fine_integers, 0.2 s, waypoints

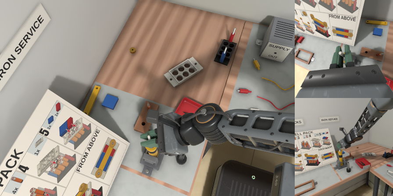R 580 5 196, 76 32 -57, 39 -92 0, 9. Camera 480 141 828, 21 -36 -91, -94 -34 -8
57984,470,19555,-25808,-5146,-13453,885

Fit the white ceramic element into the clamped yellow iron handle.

57976,467,19537,-25787,-5145,-13487,3641
